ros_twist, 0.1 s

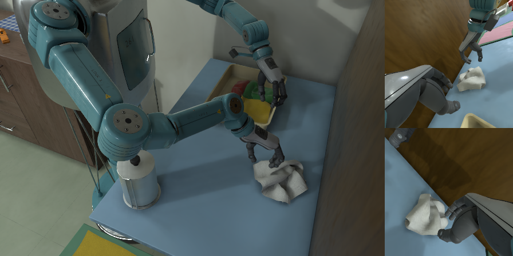R 573 -184 909, 9 0 -100, 100 -2 9, 36, tips 15 21 124, 21 72 125, 4 72 125. L 562 18 973, 9 -20 -97, -71 67 -21, 36, tips 15 -21 124, 21 -72 126, 4 -73 126. Base. Camera 519 -775 1582, -19 69 -70, 97 26 0

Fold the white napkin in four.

right_twist: {linear: {x: -0.027, y: 0.100, z: -0.072}, angular: {x: 0.01, y: 0.00, z: -0.07}}
right_gripper: {position: 0.036}
right_thumb: {thumb_x: 0.000, thumb_y: 0.000, thumb_z: 0.000}
right_index: {index_x: 0.000, index_y: 0.000, index_z: 0.000}
right_middle: {middle_x: 0.000, middle_y: 0.000, middle_z: 0.000}
left_twist: {linear: {x: 0.000, y: 0.000, z: 0.000}, angular: {x: 0.00, y: 0.00, z: 0.00}}
left_gripper: {position: 0.036}
left_thumb: {thumb_x: 0.000, thumb_y: 0.000, thumb_z: 0.000}
left_index: {index_x: 0.000, index_y: 0.000, index_z: 0.000}
left_middle: {middle_x: 0.000, middle_y: 0.000, middle_z: 0.000}
cmd_vel: {linear: {x: 0.000, y: 0.000}, angular: {z: 0.00}}
